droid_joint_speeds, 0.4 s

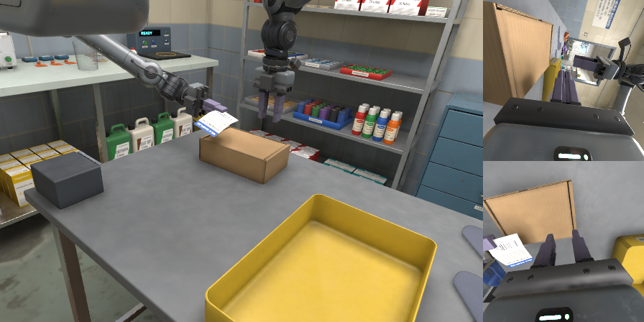R joints 96 34 -114 104 -69 0 -20, 461 -176 182, 0 0 -100, -2 -100 0, 34. L joints 55 37 -98 81 -1 42 -40, 474 -8 153, -2 -99 -14, -1 -13 99, 0. Torso joints 529. Base. Camera -296 -531 451, 78 44 -45, 53 -85 7

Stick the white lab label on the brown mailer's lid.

[-0.01, 0.00, 0.00, 0.01, 0.00, 0.00, 0.01, 0.64, 0.00, 0.01, 0.00, 0.02, 0.00, -0.01, 0.00, 1.00, 0.000, 0.107, -0.066, 0.000]
